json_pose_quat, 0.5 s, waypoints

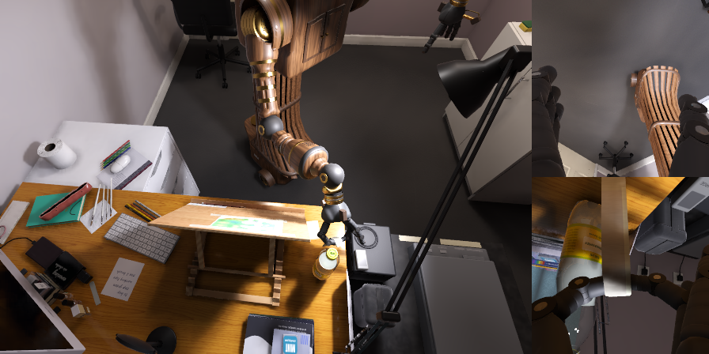R 733 -456 860, 63 -36 -69, 36 92 -15, 13, tips 0 -18 129, 23 89 140, 0 13 130, -23 78 145. L 436 370 1085, 0 0 -100, 0 -100 0, 126, tips 0 76 145, 23 -74 147, 0 -74 147, -23 -74 147. Camera 819 -799 1752, -42 31 -85, 63 78 -3
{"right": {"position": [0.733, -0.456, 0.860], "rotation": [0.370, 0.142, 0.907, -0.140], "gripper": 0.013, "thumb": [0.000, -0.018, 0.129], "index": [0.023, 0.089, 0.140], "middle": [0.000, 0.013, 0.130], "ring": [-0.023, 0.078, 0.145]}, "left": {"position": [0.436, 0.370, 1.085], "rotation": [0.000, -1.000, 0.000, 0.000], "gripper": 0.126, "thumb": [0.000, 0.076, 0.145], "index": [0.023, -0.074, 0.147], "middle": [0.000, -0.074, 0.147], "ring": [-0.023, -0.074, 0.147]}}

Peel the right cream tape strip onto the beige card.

{"right": {"position": [0.717, -0.452, 0.849], "rotation": [0.325, 0.151, 0.924, -0.132], "gripper": 0.001, "thumb": [0.000, -0.012, 0.126], "index": [0.023, 0.090, 0.140], "middle": [0.000, 0.005, 0.126]}, "left": {"position": [0.435, 0.370, 1.084]}}
